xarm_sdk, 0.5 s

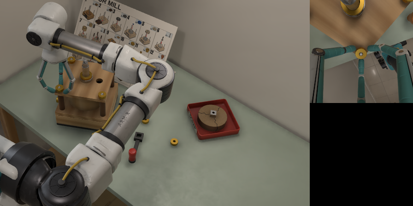R 464 161 180, 0 0 -100, -88 -48 0, 32, tips 0 -22 199, 20 12 199, -19 11 199. Camera -316 -581 1272, 61 29 -74, 50 -86 7
arm.set_servo_cartesian([464.2, 160.8, 180.5, -180.0, 0.1, -61.4])
arm.set_gripper_position(156)
arm.move_thumb(0.0, -22.2, 199.2)
arm.move_index(19.6, 12.0, 199.3)
arm.move_middle(-19.4, 11.0, 199.0)

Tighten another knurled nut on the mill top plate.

arm.set_servo_cartesian([464.5, 161.1, 179.5, -180.1, 0.3, -93.0])
arm.set_gripper_position(128)
arm.move_thumb(0.0, -17.8, 199.4)
arm.move_index(19.6, 11.4, 199.3)
arm.move_middle(-15.9, 9.5, 199.1)
